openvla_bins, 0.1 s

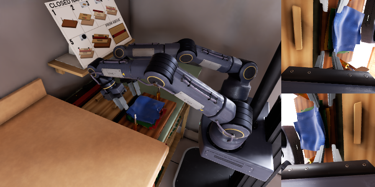R -23 -2 980, 33 91 25, -78 11 61, 22. L -82 65 891, 45 78 43, 78 -11 -61, 22. Base. Camera 680, 1 -79 -61

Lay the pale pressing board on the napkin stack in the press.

128 120 122 131 124 133 51 128 120 122 131 124 133 51 128 128 128
